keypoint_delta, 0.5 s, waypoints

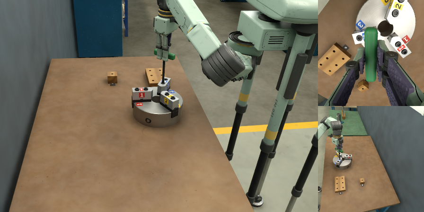R 46 483 1079, 0 100 0, -55 0 -84, 17. Base. Camera 1544, 3 55 83, 100 -5 0

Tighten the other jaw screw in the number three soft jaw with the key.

R501492500482501489514501511 B500500500
